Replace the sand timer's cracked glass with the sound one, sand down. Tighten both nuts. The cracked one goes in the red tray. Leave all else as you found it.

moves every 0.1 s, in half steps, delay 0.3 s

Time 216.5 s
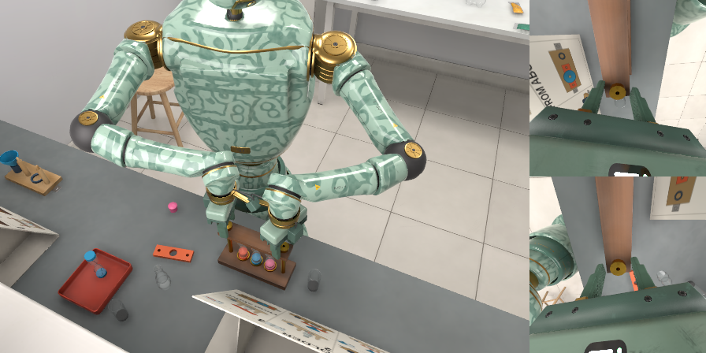C549 R471717399500600500497500400046e403652418 L507717382500600500551500586046e575665407

R500500500499382502500e502534507 L499500502500384500500
R501498502500382500500 L501500502498384501500
R501498502500388500496 L502498501498390501496
R500500500500424500500 L500498500500424500500
R500500500500460500460 L500500500500460500460
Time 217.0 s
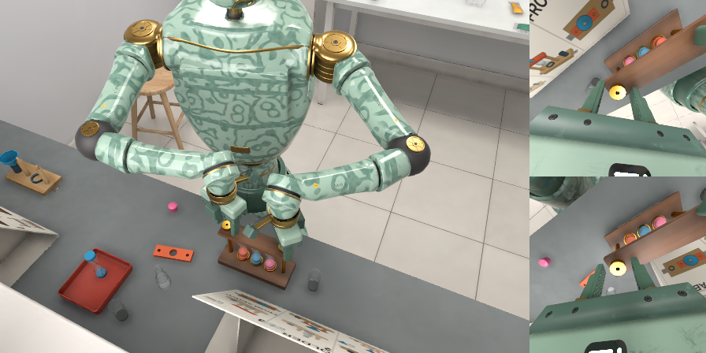C549 R471717399500600500587500451046e403660419 L507717382500600500449500586046e575659406

R500500500500486500460 L499500502500486500460
R499498502500496500490 L501500502500496500490
R499498502500500500490 L499500502500500500490
R499498502500502500490 L499500502500502500490
hold
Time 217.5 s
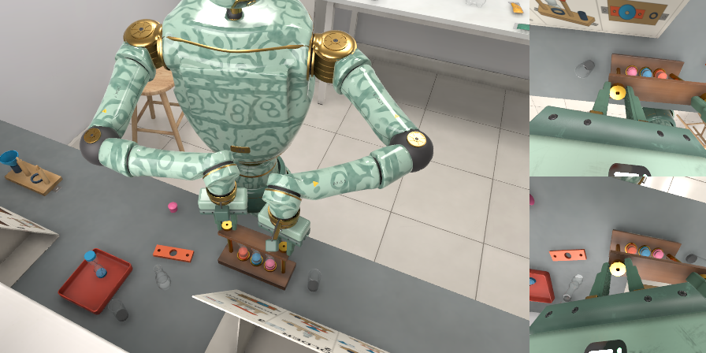C549 R471717399500600500600500498026e403663420 L507717382500600500415500552025e575657405

R499498502500500500500
hold
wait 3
R499498502500546500500 L501500502502546501500
R499498502500592500500 L501500502502592501500e501524504
R499498502500612500500 L500500500502610501500
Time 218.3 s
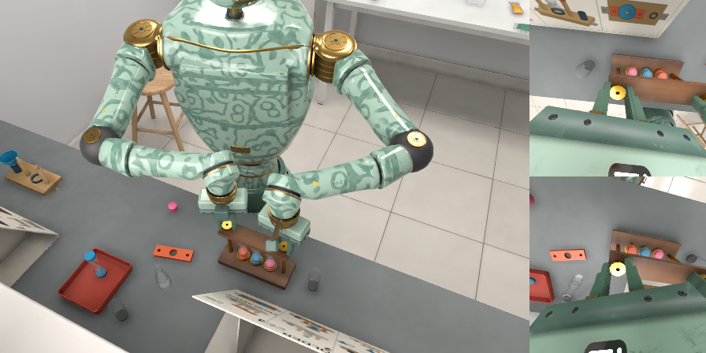C549 R471717399500600500600500497026e403662420 L507717382500600500415500553025e575657405

R499498502498614499500e499476496 L500500500501612498500
R499498502498614499500 L500500500501614498500
R498498501498614499500 L501500502500614500500
R498498501500614500500 L501500502501612498500
R498498501500614500500 L500500500502612499500e496524505
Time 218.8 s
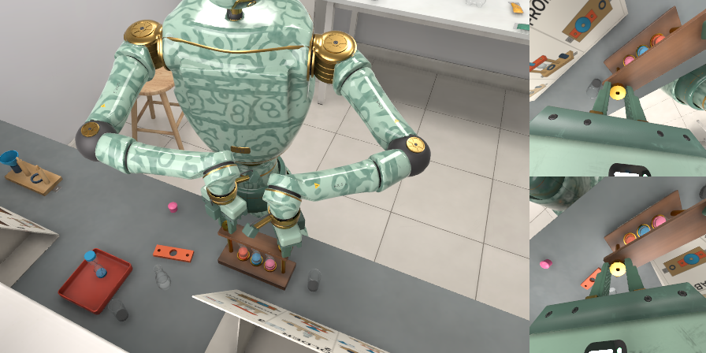C549 R471717399500600500557500418026e403656419 L507717382500600500493500600025e575662406

R498498501500614500500 L500500500502612499500
R498498501498614499500 L501500502501612498500
R498498501498614501500 L501500502501612498500
R498498501499612502500 L501500502501612498500
R498498501500614500500e507474498 L500500500502614499500e492526506
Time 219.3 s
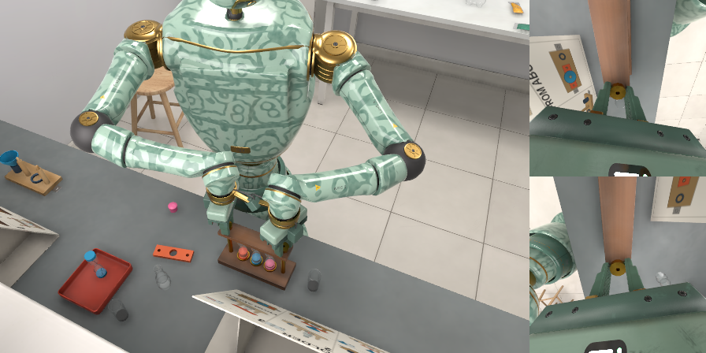C549 R471717399501600500457500409026e403648417 L507717382500600500582500557025e574668408

R498498501498614499500 L500500500502614499500
R498498501498614501500 L500500500501614498500
R498498501500610500500 L500500500501608498500
R499498502500594500500 L500500500501592498500e492522508
R499498502500578500500 L499500502501576498500
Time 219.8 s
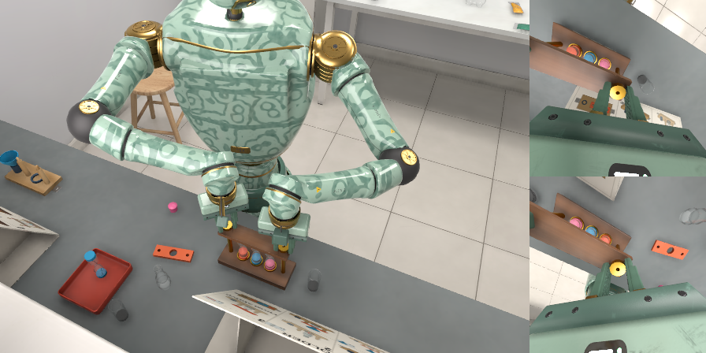C549 R471717399500600500400500500026e405640417 L507717382500600500586500449025e573674410

R499498502498570499500 L499500502500570500500
R500498500498564499500 L499500502500564500500
R498498499500540500500 L499500502500540500500
hold
hold
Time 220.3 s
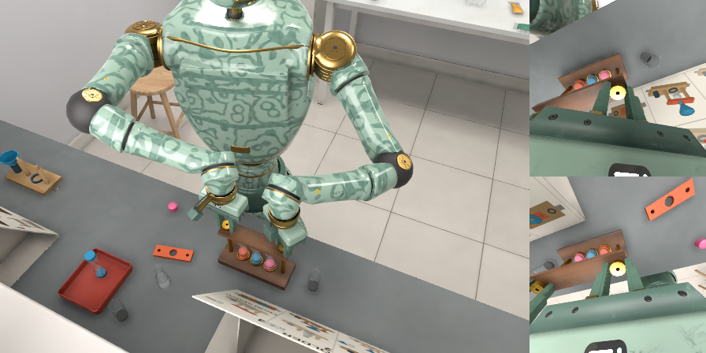C549 R471717399500600500421500561025e408634417 L507717382500600500538500407025e571678411

R499498498498528501500 L501500504500528500500
R499498498498548501500 L501500504501550498500
R499498498500536500500 L499498504501538498500
R501498498500516500500 L497500503500516500500
hold
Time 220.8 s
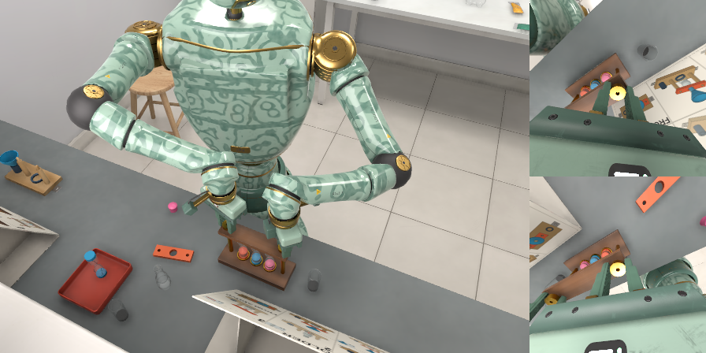C549 R471717400500600500434500575025e409631417 L507717382500600500519500402026e571679412

hold
R501498498498526499500
R501498498498548499500
R502498499498538499500
hold
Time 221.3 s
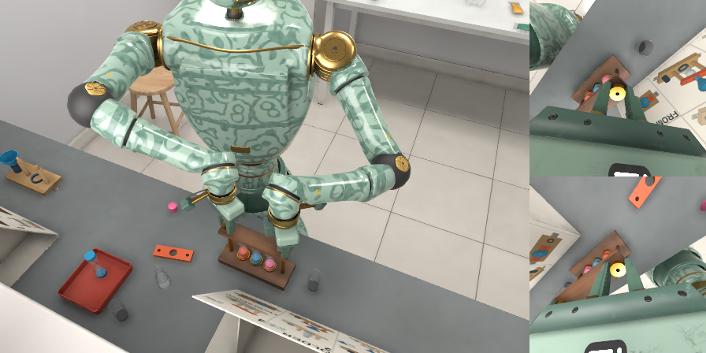C549 R471717399500600500444500583026e409630417 L507717382500600499513499401026e570679412

hold
R503498497499502498526 L497500503500502500526
hold
R500500500500500500500 L499500504
hold
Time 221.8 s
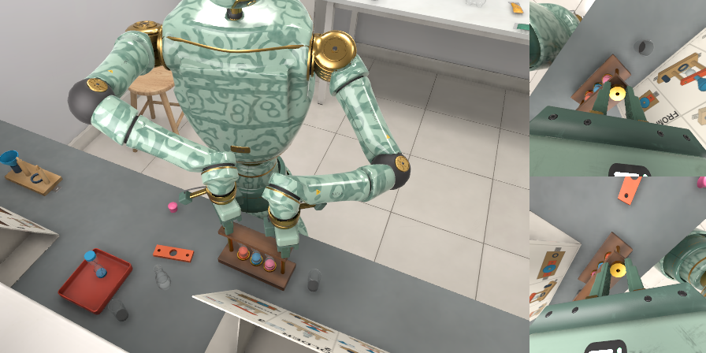C549 R471717399500600500459500591044e410629417 L507717382500600499513499401043e570679412

R500496500 L499496502
R500482500 L499484502
R501466502 L499466502e503482490
R503446511 L504444507
R508432523 L511432520
R520434547 L523434546
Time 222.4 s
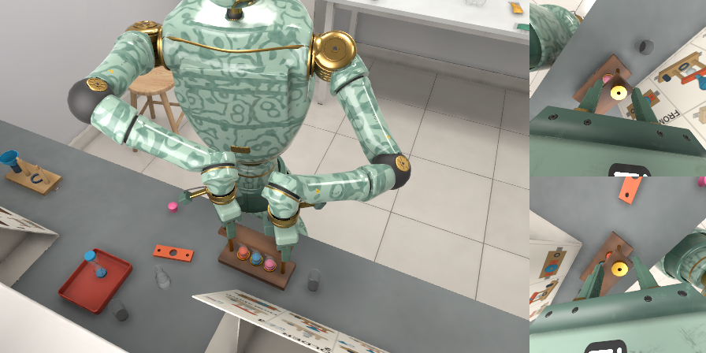C549 R471715399500600500459500591052e410626418 L507715382500600500512500401052e571677411

R531448569e533422523 L532446567
R536456574e551408533 L536454574502500501500
R531462569e554414538 L533460569
R523472552e544434535 L525470552
R513482535e532456527 L516480533
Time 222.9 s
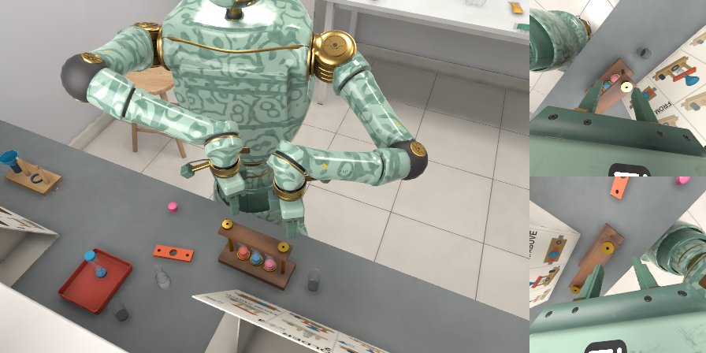C549 R476699410500600500458500591052e415608423 L512699393500600499512499401052e580664410

R506492516 L508492517
hold
hold
hold
hold
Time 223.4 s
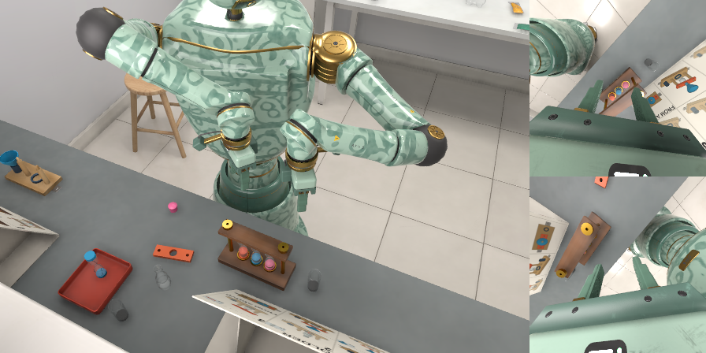C549 R480694420500600500459500591052e422598429 L517694402500600500512500401052e585659412

hold
hold
hold
hold
hold
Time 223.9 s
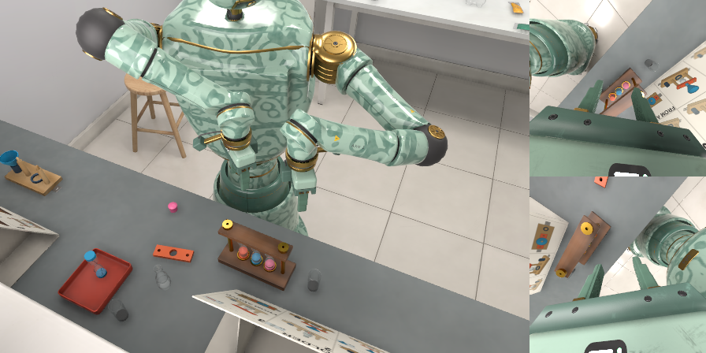C549 R480694420500600500459500591052e422598429 L517694402500600500512500401052e585659412

hold
hold
hold
hold
hold
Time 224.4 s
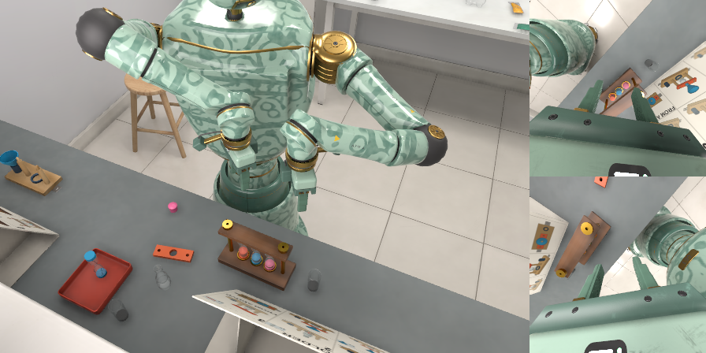C549 R480694420500600500459500591052e422598429 L517694402500600500512500401052e585659412

done
